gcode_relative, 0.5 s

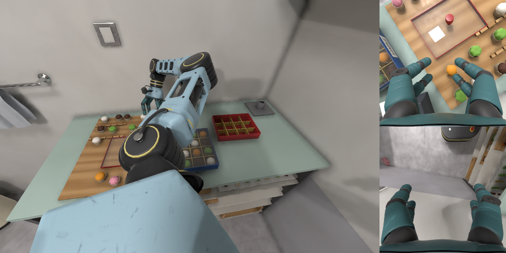R 483 -203 244, 0 0 -100, 0 100 0, 112, tips 19 -66 131, 19 66 131, -19 66 131, -19 -66 131. L 93 654 117, -36 -35 -86, -68 73 -1, 42, tips 19 30 131, 19 -29 131, -19 -29 131, -19 29 131. Base. Head 70 44. Camera 81 79 559, 25 67 -70, 94 -35 0

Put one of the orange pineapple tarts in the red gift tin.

T2 G91 G1 X-13.3 Y5.4 Z-11.6 A-0.9 B1.1 C-1.4 S42.4
